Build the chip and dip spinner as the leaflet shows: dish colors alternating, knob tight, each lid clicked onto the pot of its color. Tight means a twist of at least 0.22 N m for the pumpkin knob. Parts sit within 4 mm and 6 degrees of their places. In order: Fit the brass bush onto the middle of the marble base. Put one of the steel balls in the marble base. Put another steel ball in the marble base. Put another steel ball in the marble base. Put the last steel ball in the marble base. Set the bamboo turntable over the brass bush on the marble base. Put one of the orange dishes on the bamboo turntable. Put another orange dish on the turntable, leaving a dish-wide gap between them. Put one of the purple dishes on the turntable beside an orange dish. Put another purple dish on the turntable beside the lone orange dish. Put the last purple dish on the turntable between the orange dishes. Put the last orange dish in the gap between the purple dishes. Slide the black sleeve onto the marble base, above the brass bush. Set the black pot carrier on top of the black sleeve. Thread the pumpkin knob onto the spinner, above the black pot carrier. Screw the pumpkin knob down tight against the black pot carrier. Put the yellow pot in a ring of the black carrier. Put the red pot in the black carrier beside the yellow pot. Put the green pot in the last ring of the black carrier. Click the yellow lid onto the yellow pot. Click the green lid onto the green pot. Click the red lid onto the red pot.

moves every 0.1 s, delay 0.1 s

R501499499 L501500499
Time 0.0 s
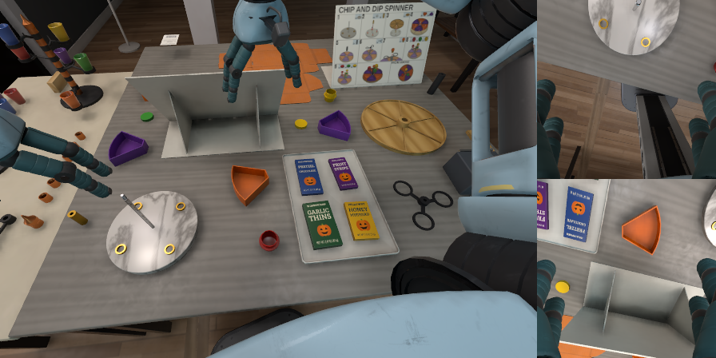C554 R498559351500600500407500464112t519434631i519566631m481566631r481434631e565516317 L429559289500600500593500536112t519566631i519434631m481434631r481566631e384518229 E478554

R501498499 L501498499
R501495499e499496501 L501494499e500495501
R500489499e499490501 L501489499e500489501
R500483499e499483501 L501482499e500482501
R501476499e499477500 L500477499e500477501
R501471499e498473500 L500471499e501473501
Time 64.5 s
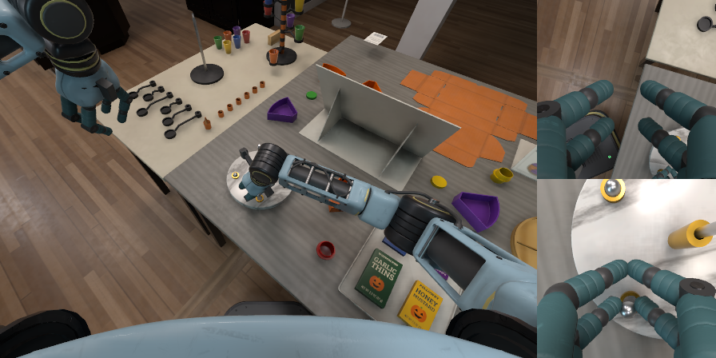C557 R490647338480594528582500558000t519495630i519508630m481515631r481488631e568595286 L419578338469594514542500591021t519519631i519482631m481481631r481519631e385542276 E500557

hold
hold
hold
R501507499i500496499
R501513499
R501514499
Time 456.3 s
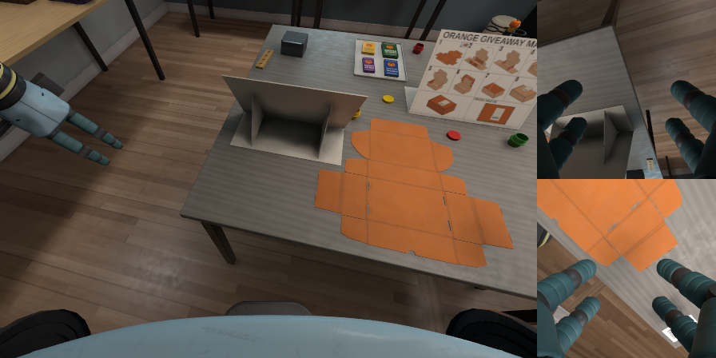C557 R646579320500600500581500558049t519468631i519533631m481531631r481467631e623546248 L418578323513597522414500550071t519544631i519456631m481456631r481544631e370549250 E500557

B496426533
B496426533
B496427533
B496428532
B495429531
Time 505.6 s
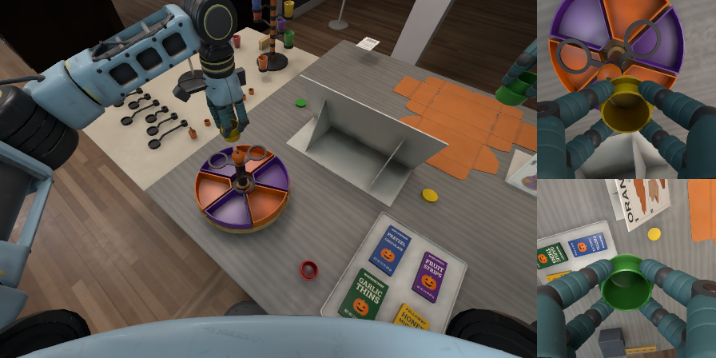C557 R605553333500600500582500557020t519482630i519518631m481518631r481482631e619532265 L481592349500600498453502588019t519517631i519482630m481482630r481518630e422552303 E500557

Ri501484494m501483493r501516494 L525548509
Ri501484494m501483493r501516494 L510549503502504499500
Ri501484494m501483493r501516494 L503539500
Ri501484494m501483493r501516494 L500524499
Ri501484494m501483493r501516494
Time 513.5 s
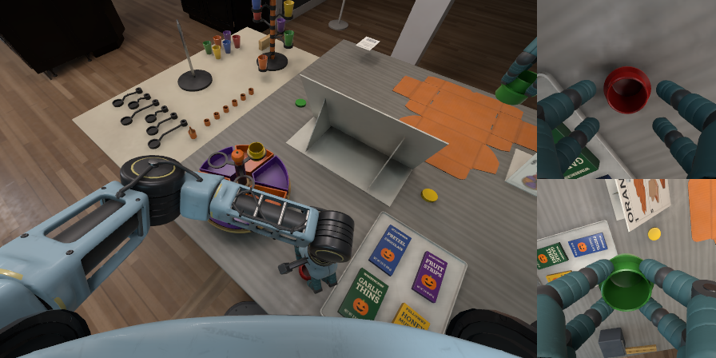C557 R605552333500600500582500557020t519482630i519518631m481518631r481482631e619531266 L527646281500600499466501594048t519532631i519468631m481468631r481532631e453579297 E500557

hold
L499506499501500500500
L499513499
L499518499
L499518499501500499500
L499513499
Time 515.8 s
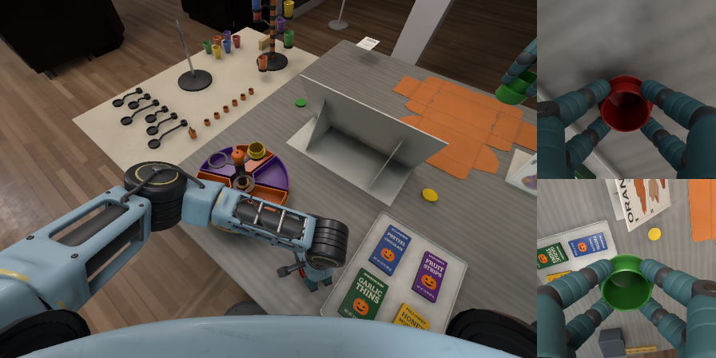C557 R605552333500600500582500557020t519482630i519518631m481518631r481482631e619531266 L527652281500600500466500594023t519518631i519479632m481479632r481519632e453582296 E500557

hold
Lt499486494m500523490
hold
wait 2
L499492499
L499479499
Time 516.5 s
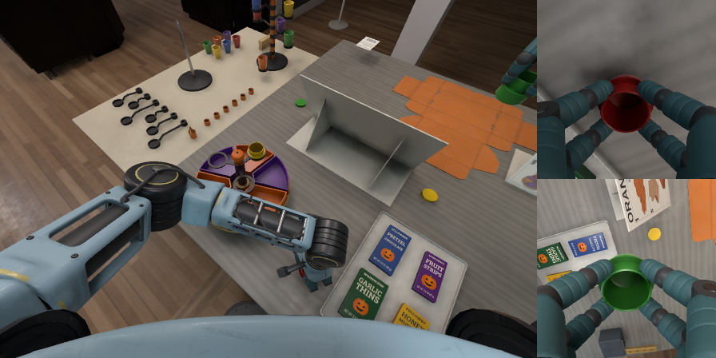C557 R605552333500600500582500557020t519482630i519518631m481518631r481482631e619531266 L527652281500600500466500594018t519516630i519482631m481481631r481517631e453582296 E500557

L495464503
L487452510
L475447519
L462447530
L452449538
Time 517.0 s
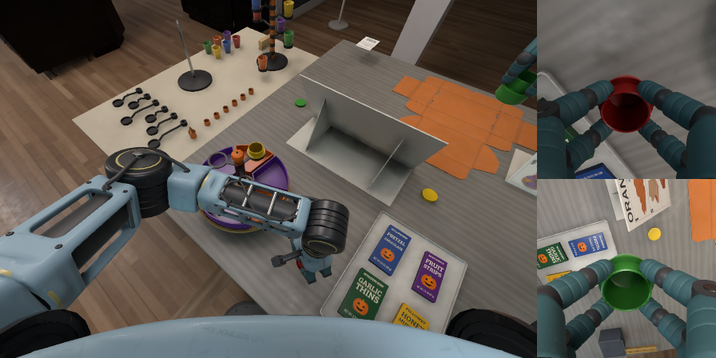C557 R605553333500600500582500557020t519482630i519518631m481518631r481482631e619531266 L522637284501600500465500594018t519516630i519482631m481481631r481517631e448577299 E500557

L446451542
L444451543
L443452543
L443452544
L443452544
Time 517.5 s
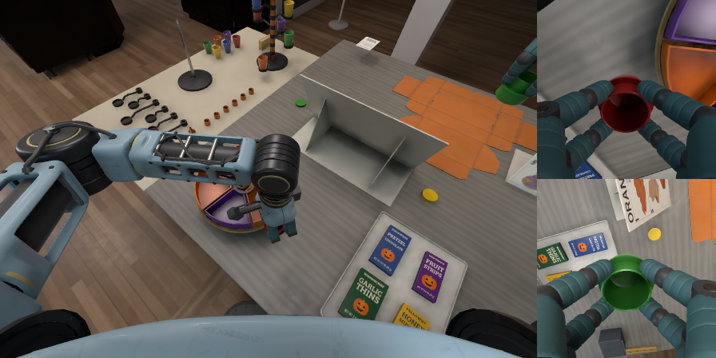C557 R605552333500600500582500557020t519482630i519518631m481518631r481482631e619531265 L502618301501600500466500594018t519516630i519482631m481481631r481517631e427566302 E500557

L443452544
L443451544
L443452544
L443453545
L448466550
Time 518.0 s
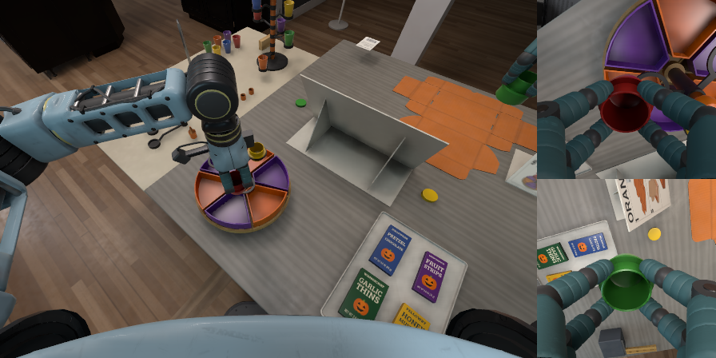C557 R605552333500600500582500557020t519482630i519518631m481518631r481482631e619531265 L480599319501600500466500594018t519516630i519482631m481481631r481517631e408555297 E500557

L456487557
L467512560t499487495m501524489
L480533559501500501500
L489544547
L495546531e513514506
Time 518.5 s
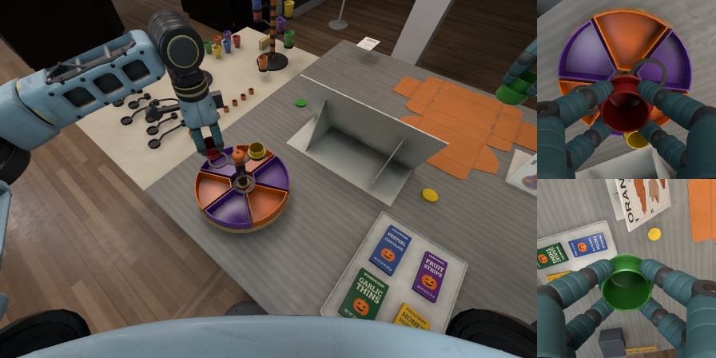C557 R605552333500600500582500557020t519482630i519518631m481518631r481482631e619531265 L466599341501600499466501594018t519516630i519482631m481481631r481517631e405553295 E500557

L497537515
L498523505
hold
hold
hold
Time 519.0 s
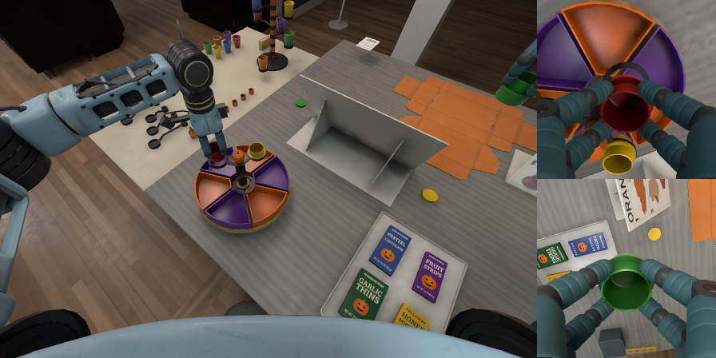C557 R605553333500600500582500557020t519482630i519518631m481518631r481482631e619532265 L466610347500600500466500594018t519516630i519482631m481481631r481517631e408558296 E500557

hold
Lt500486495m500523490
L499502499
L499504499500500499500
L498506499
L498507499
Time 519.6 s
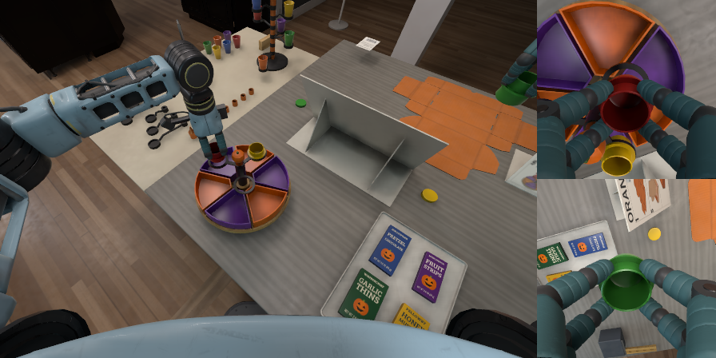C557 R605553333500600500582500557020t519482630i519518631m481518631r481482631e619532265 L466611347500600500466500594018t520516630i519482631m481482631r481517631e408558296 E500557

L499507499
L499507499
L499507499
L499507499
L499507499
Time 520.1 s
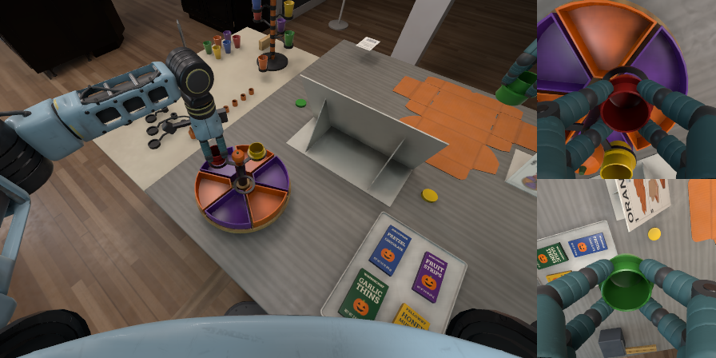C557 R605553333500600500582500557020t519482630i519518631m481518631r481482631e619532265 L465614347501600500466500594018t520516630i519482631m481482631r481517631e407559296 E500557

L499507499
L499507499
L499507499
L499507499
L499506498
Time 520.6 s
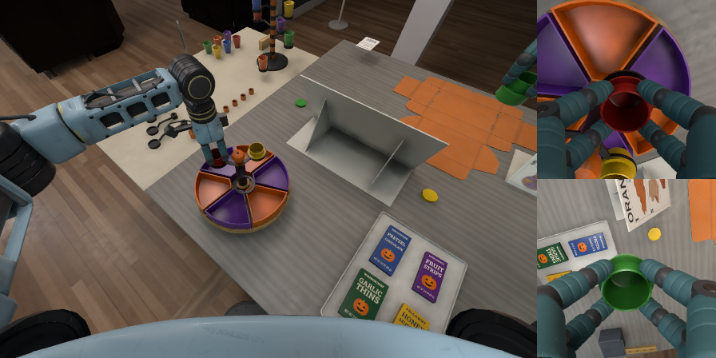C557 R605553333500600500582500557020t519482630i519518631m481518631r481482631e619532265 L465617347501600500466500594018t520516630i519482631m481482631r481517631e408561296 E500557

L499505498
hold
hold
L499501499499500500500t499489496i500518493m500518493r500483493
Lt500496499i500506498m500506498r500494498
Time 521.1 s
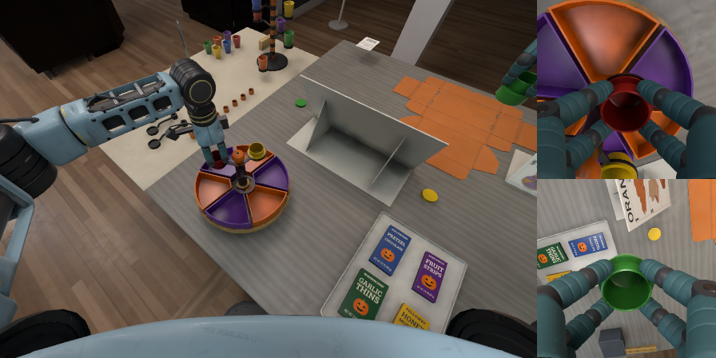C557 R605553333500600500582500557020t519482630i519518631m481518631r481482631e619532265 L465619347501600500466500594018t520516630i519482631m481482631r481517631e407561296 E500557

Lt500501500i500499500m500499500r500501500
Lt500503500i500497500m500497500r500503500
Lt500505500i500495500m500495500r500505500
Lt499512500i500490500m500490500r500511500
Lt499514501i500489500m500489500r500512500
Lt499509501i500494500m500493500r500508500
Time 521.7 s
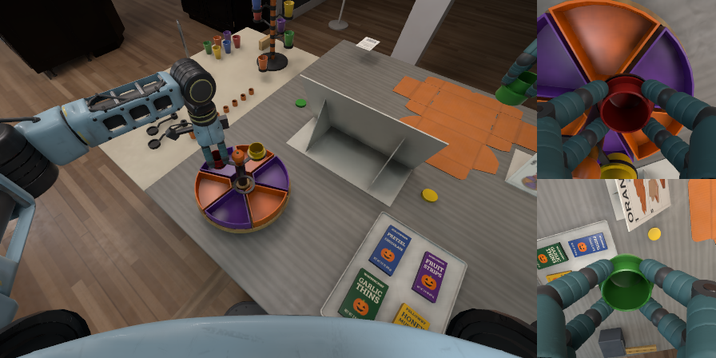C557 R605553333500600500582500557020t519482630i519518631m481518631r481482631e619532265 L465619347501600499466501594029t520522630i519476631m481476631r481523631e408561296 E500557

Lt500502500i500498500m500498500r500502500
Lt500499500i500501500m500501500
R497500498 L500498499
R484506498 L499487499
R468513497 L498474498
R449520496 L491460495501497498500
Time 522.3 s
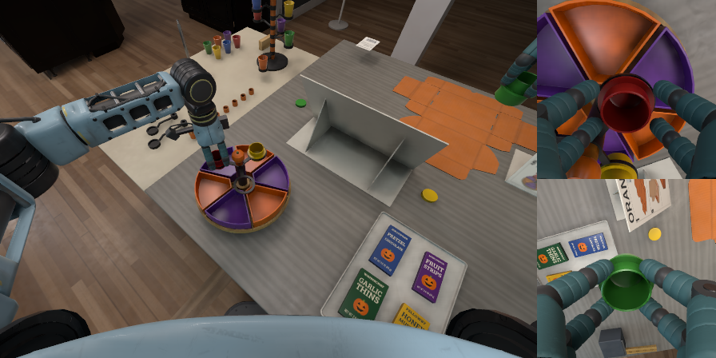C557 R604553333500600500582500557020t519482630i519518631m481518631r481482631e619532265 L465618347501600499466501594043t519529631i519470631m481470631r481529631e408561296 E500557

R436526495i501482493m501482492r501517493e496502509 L481452490502493497500
R426530494t499513495i501480492m501480491r501519492e493499513 L465453482502486495500
R421532493t499514494i501478490m501477489r501522490 L450456474503480494500
R419533493t499515494i501477490m501476489r501523490 L440460468504476492500
R418534493i501477490m501476489r501523490 L436462466504474492500
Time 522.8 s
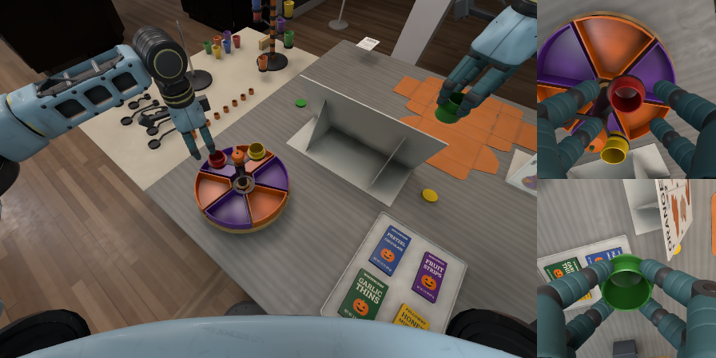C557 R581563332501600501582499557020t519482630i519518631m481518631r481482631e617532269 L457602343505600503455500589042t519529631i519471631m481471631r481529631e398556290 E500557

R419534493i501477490m501476489r501522490 L435463465505474492500
R419534493e469496537 L436464465505474493500
R420534494500500501500 L439465466505474494500
R420534493 L443467468505476494500
R420534494 L452472473504479495500
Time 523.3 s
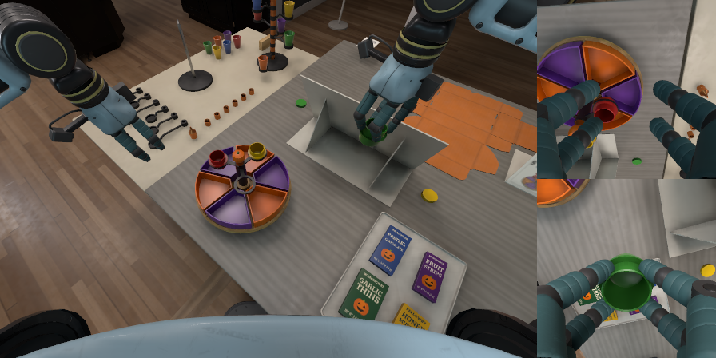C557 R549577330501600500582499557019t519483630i519518631m481518631r481482630e608531282 L433587330513598514427500568042t519529631i519471631m481471631r481529631e378550264 E500557

R420535494e448503538 L462478478504484497500
R420535494 L476486486502490498500
R421535494 L488492492
R421534494
R421534494
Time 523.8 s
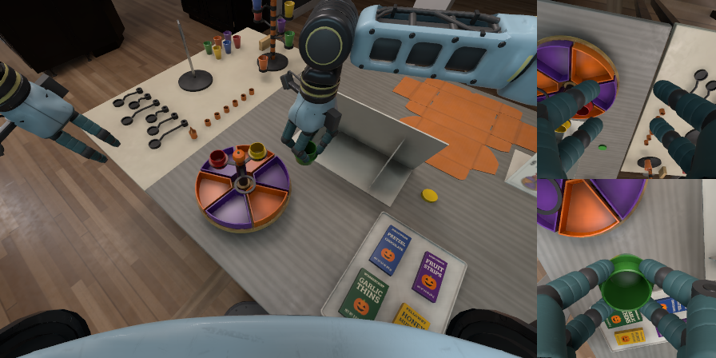C557 R518591329501600500582499557019t519483630i519518631m481518631r481482630e587532298 L418579323514596522414501551042t519529631i519471631m481471631r481529631e374546247 E500557

R423534494e430515517
R430533493
R448534494
R469533496
R487525498
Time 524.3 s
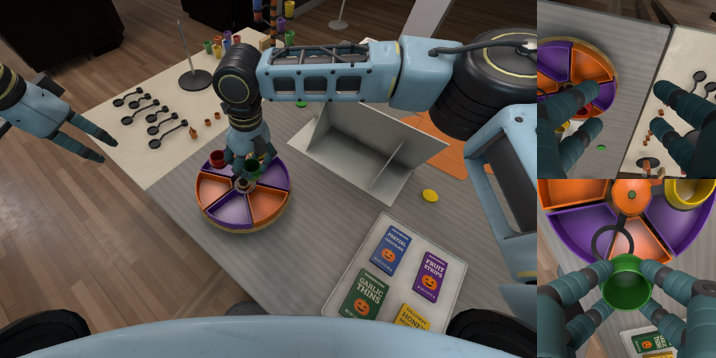C557 R489604327501600499582499557019t519483630i519518631m481518631r481482630e561538305 L418579323514597522414501551042t519529631i519471631m481471631r481529631e374546247 E500557

hold
hold
R500501499
hold
hold
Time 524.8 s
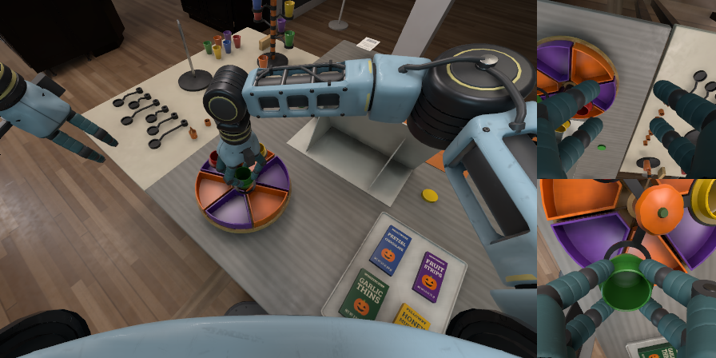C557 R485611327500600500582500557019t519483630i519518631m481518631r481482630e558542305 L418579323514597522414501551042t519529631i519471631m481471631r481529631e374546247 E500557

hold
hold
R503500499 L503499499
hold
hold
hold
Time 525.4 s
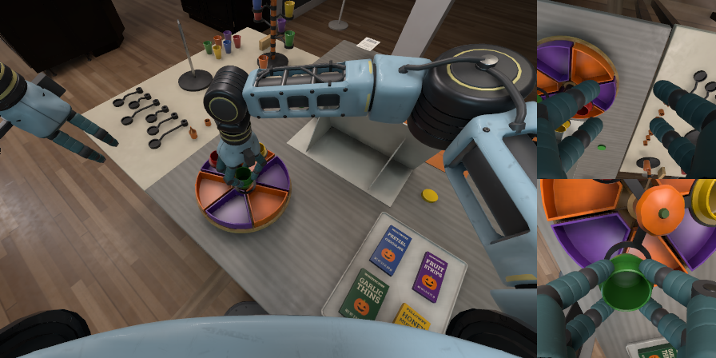C557 R486611327500600500582500557019t519483630i519518631m481518631r481482630e558542305 L419579323514597522414501551042t519529631i519471631m481471631r481529631e374546247 E500557

R501499500
R501501500500500499500
R501503500501500499500
R501506500
R501507500
R501507499
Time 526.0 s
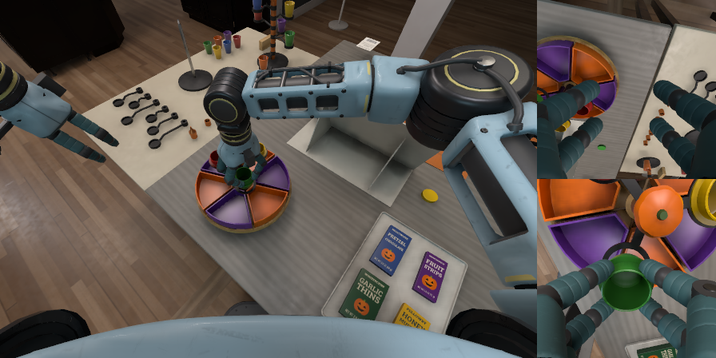C557 R486612327501600501582499557019t519483630i519518631m481518631r481482630e558542305 L419579323514597522414501551042t519529631i519471631m481471631r481529631e374546247 E500557

R501507499
R501507499
R501507499
R501506499
R501506499
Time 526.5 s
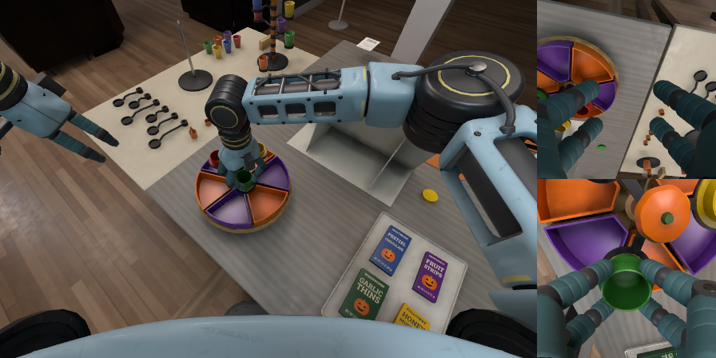C557 R486615327501600501582498557019t519483630i519518631m481518631r481482630e557544305 L419579323514597522414501551042t519529631i519471631m481471631r481529631e374546247 E500557

R501506499500500500500
R501507499
R501507499
R501507499
R501505499
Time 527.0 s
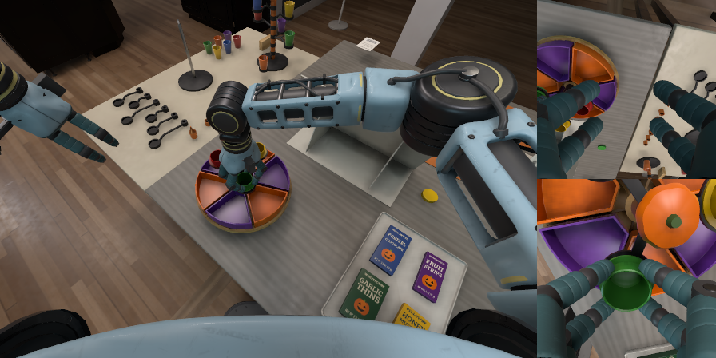C557 R486618327501600501582498557019t519483630i519518631m481518631r481482630e557545305 L419579323514597522414501551042t519529631i519471631m481471631r481529631e374546247 E500557

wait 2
Rt500512496i500481492m500481492r500518493
R501501499t500505499i500492498m500493498r500507498
Rt500499500i500501500m500501500r500499500
Rt500497500i500503500m500503500r500497500
Rt500495500i500505500m500504500r500495500
Rt499484500i500516499m500516499r500484500
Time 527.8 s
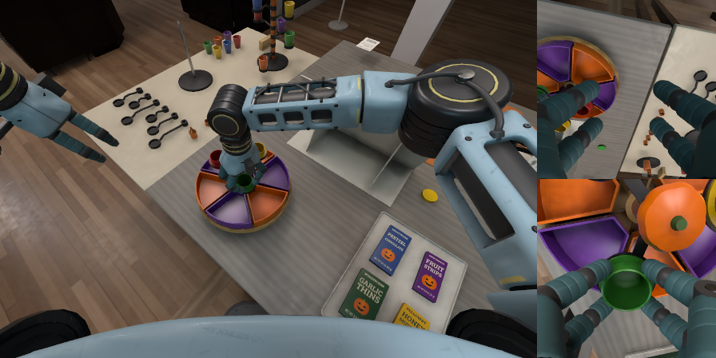C557 R486619328501600501582498557023t519481630i519520631m481520631r481480630e556546306 L419579323514597522414501551042t519529631i519471631m481471631r481529631e374546247 E500557

Rt499481500i500518499m500517499r500481500
Rt499487501i500512500m500512500r500487501
Rt500496500i500504500m500504500r500495500
Rt500502500r500501500
R502498499t500502500i500498500
R501487499
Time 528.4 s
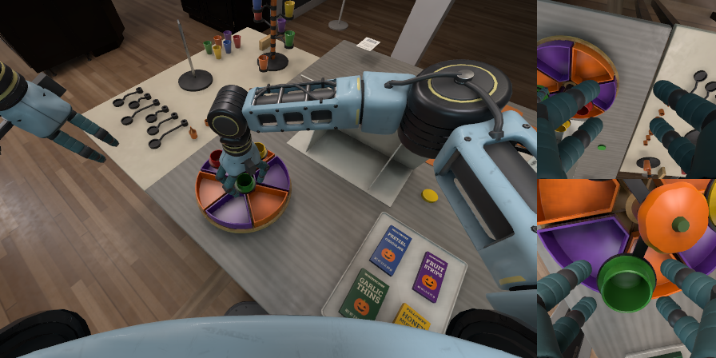C557 R486619327501600501582498557055t518465631i519535631m481535631r481465631e556546305 L419579323514597522414501551042t519529631i519471631m481471631r481529631e374546247 E500557

R503473499i500499500
R513462500500503500500
R528457501500507500500
R550463502500512500500e546477495
R568471504500517500500
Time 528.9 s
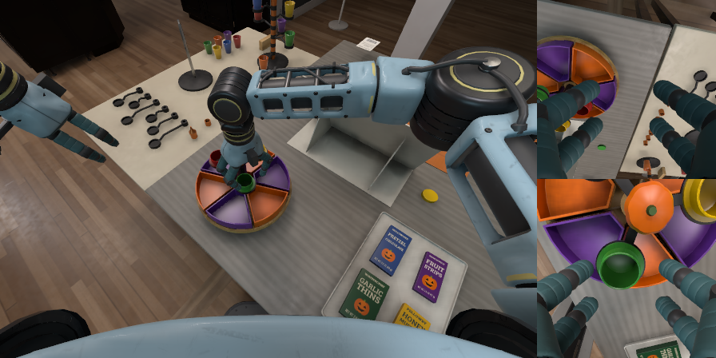C557 R489610328501600501584498555053t518466631i519534631m481534631r481466631e561542305 L419579323514597522414501551042t519529631i519471631m481471631r481529631e374546247 E500557

R580479505499520500500
R585483506499521500500
R586484506499522499500
R586484505499522499500e564495468
R586484505499522499500e558494464
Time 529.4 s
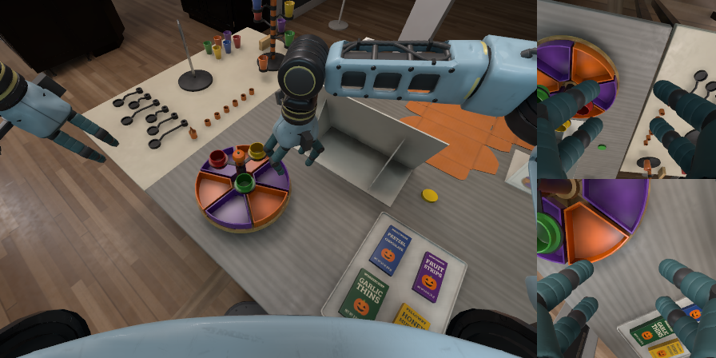C557 R517600330500600501595499532052t518466631i519534631m481534631r481466631e587536299 L419579323514597522414501551042t519529631i519471631m481471631r481529631e373546247 E500557

R586484505499522499500
R586484505499522500500
R586485505499522500500
R587485505499521499500
R587485505499521499500
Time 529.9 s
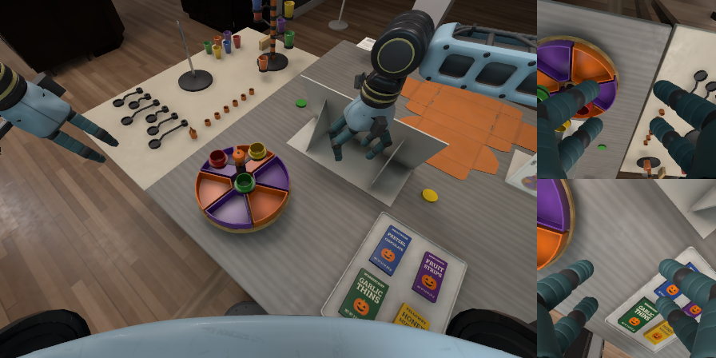C557 R551594333500600500600500503052t518466631i519534631m481534631r481466631e609536283 L418579323514597522414501551042t519529631i519471631m481471631r481529631e373546247 E500557

R587484506499522499500
R586484506500522499500e521505467
R586484505500522499500e516502472
R586484505500522499500
R586484505500522499500
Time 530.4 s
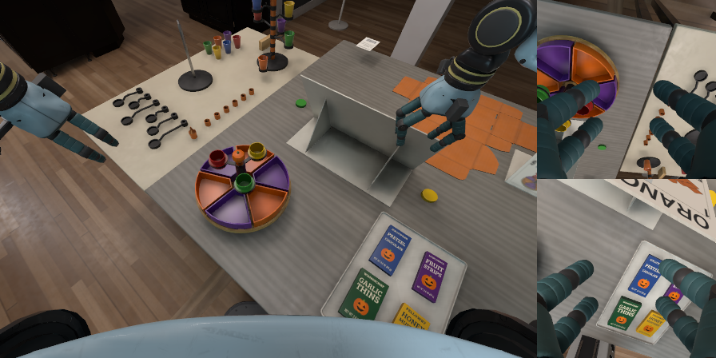C557 R584588335500600500596500474052t518466631i519534631m481534631r481466631e620539268 L418579323514597522414501551042t519529631i519471631m481471631r481529631e373546247 E500557

R587485505500522499500
R587488505500522499500
R585495505500521499500
R573516504500518499500
R557541503500514499500
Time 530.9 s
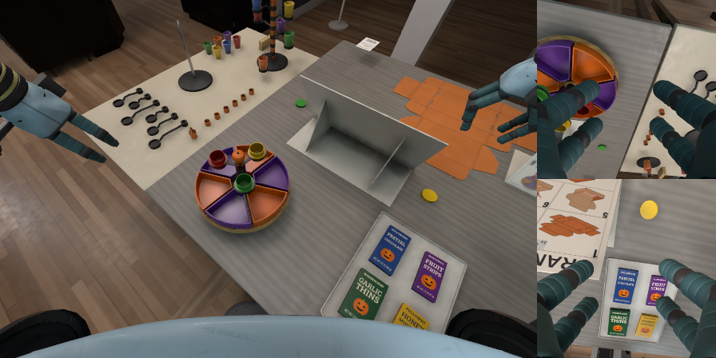C557 R618582338499600499585501447052t518466631i519534631m481534631r481466631e623540262 L418579323514597522414501551042t519529631i519471631m481471631r481529631e373546247 E500557

R536564501500509498500e500511502
R519577500
R507583499
R502586498501501499500
R500587498
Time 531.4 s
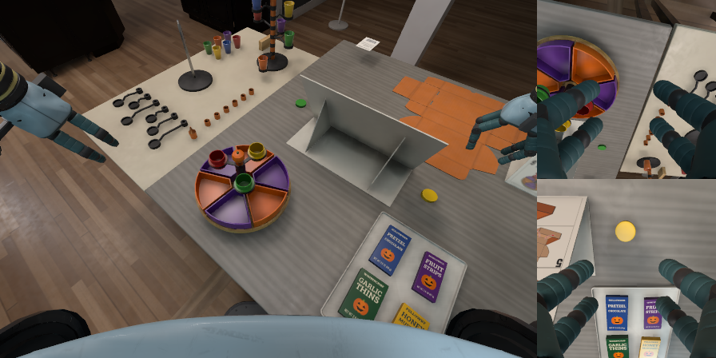C557 R633605339500600499577500436052t518466631i519534631m481534631r481466631e622544264 L418579323514597522414501551042t519529631i519471631m481471631r481529631e373546247 E500557

R500587498
R500585498
R500581498e485525522
R500569498e485526520
R500555498e486524517
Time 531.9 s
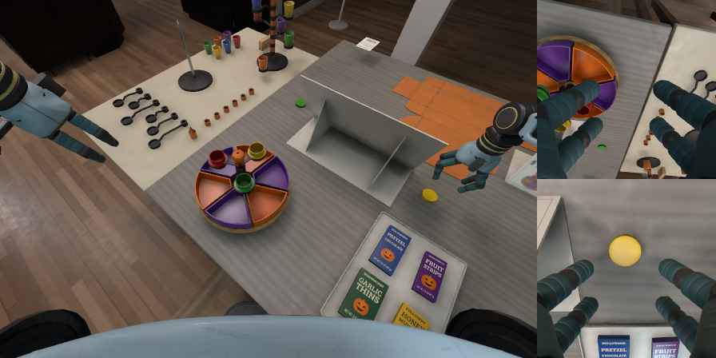C557 R633639339499600498577499436052t518466631i519534631m481534631r481466631e619554270 L418579323514597522414501551042t519529631i519471631m481471631r481529631e373546247 E500557

R500536498e490518511
R500519498e494509506
hold
hold
R500500499
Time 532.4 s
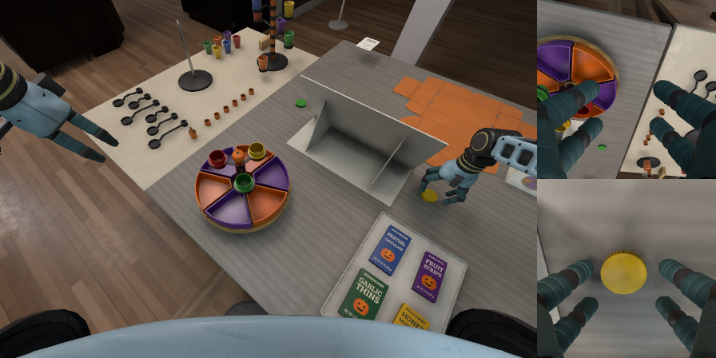C557 R633653339500600499577500436052t518466631i519534631m481534631r481466631e615560275 L418579323514597522414501551042t519529631i519471631m481471631r481529631e373546247 E500557

hold
hold
R499500499
R498502500
R497504500
R497506500
